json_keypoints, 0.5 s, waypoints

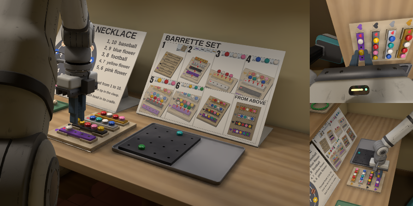R 374 484 70, -1 0 -100, 91 42 -1, 16. Camera -9 -343 419, 58 75 -31, 80 -59 8
{"arm": {"points": [375.0, 484.7, 189.6, 357.9, 476.7, 69.8, 390.4, 491.8, 69.5]}}

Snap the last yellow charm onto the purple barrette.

{"arm": {"points": [372.4, 486.9, 179.6, 361.8, 482.5, 59.8, 380.0, 490.8, 59.5]}}
